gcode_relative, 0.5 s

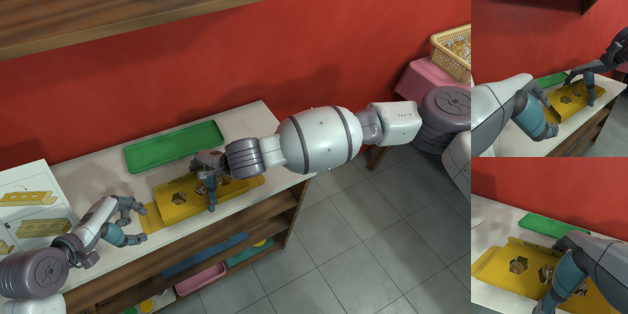R 824 96 36, -4 34 -94, 99 -12 -9, 119, tips 21 -20 148, 30 124 154, 6 123 154. L 769 288 105, -9 -52 -85, -92 36 -13, 26, tips 21 -26 153, 22 -90 154, 9 -54 93. Base. Camera 397 222 782, 51 -29 -81, -51 -86 -1

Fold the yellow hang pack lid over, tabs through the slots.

T1 G91 G1 X0.0 Y0.0 Z0.0 A0.0 B0.0 C0.0 S114.1
T1 M100 (index) -0.1 -10.9 0.1
T1 M100 (middle) 0.1 -8.0 0.0
T2 G91 G1 X-13.7 Y9.2 Z4.8 A-0.3 B8.0 C3.6 S26.0
